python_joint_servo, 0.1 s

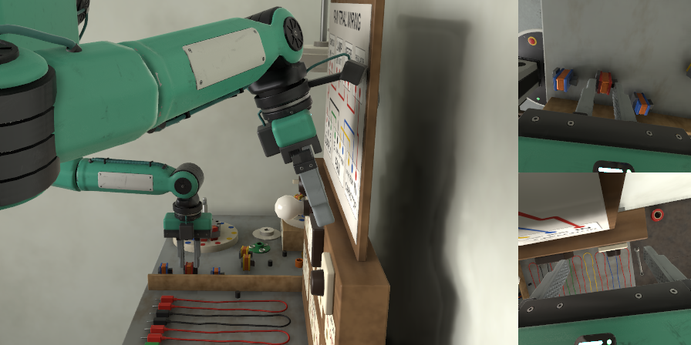R joints 70 54 -73 118 -118 86 -118, 573 -247 409, 35 0 -94, 0 -100 0, 110. L joints -20 11 -1 110 10 -88 96, 323 301 43, 0 0 -100, 100 2 0, 25. Torso joints 896. Base. Camera 502 -928 653, -1 96 -30, 100 1 1
right.servo_j([1.215, 0.944, -1.279, 2.062, -2.066, 1.496, -2.066])
right.gripper.move(0.110)
left.servo_j([-0.358, 0.194, -0.015, 1.912, 0.174, -1.543, 1.671])
left.gripper.move(0.025)
torso.move(0.896)
base.move(0.000, 0.000, 0.000)

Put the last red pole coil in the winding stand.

left.servo_j([-0.359, 0.193, -0.015, 1.901, 0.173, -1.529, 1.669])
